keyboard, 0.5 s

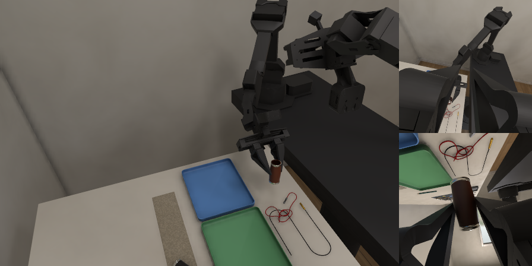R 165 591 580, 26 49 -83, 94 6 32, 30. L 185 259 569, -24 51 82, 96 1 28, 18. Camera 722, -4 61 79, 100 7 0

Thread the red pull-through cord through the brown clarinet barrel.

R> a17 w41 x3 L> a3 f90 s18 k11 e20 j12 x1
